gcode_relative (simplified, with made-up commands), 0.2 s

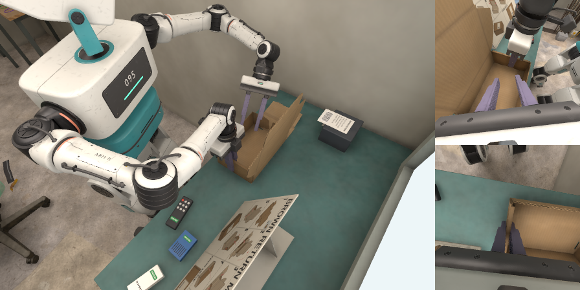R 426 25 36, 11 -5 -99, 32 95 -1, 9. L 450 150 129, -4 -69 -72, -98 -10 15, 42. Base. Camera 590 -421 826, -25 53 -81, 94 34 -7

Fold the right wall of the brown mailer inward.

T1 G91 G1 X-1.1 Y-13.7 Z0.0 A0.0 B0.0 C0.0 S0.0
T2 G91 G1 X11.3 Y37.6 Z2.9 A7.7 B3.1 C13.2 S7.1
